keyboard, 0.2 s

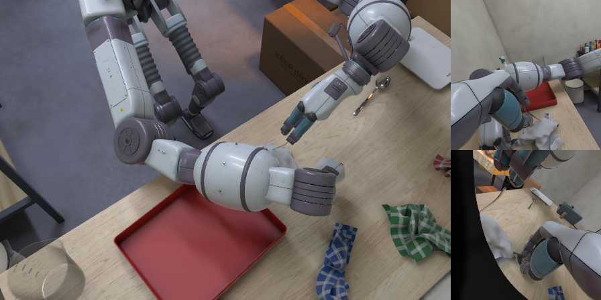R 232 920 410, 0 100 0, 68 0 74, 10, tips 20 42 153, 30 76 154, 6 70 151. L 160 766 506, -36 93 -4, 58 26 78, 22, tips 21 -37 153, 29 -79 155, 6 -79 154. Base. Camera 1790, 0 87 50, 100 0 0

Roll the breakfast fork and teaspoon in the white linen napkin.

R> x10 L> x1
